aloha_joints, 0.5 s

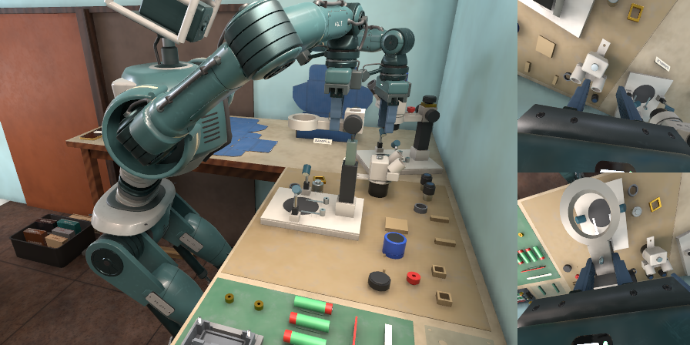R joints 129 25 -104 94 125 -92 78, 416 -75 244, -1 0 -100, 22 98 -1, 32. L joints 117 12 -114 58 122 -90 46, 565 91 191, 0 0 -100, -9 100 0, 48. Torso joints 263. Base. Camera 325 -852 472, -9 91 -41, 100 10 -1
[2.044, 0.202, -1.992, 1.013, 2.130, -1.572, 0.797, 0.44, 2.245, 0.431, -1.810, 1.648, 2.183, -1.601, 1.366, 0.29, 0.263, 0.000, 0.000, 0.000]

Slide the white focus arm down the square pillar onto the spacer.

[2.044, 0.203, -1.992, 1.014, 2.130, -1.572, 0.797, 0.44, 2.223, 0.425, -1.816, 1.665, 2.160, -1.570, 1.382, 0.00, 0.263, 0.000, 0.000, 0.000]
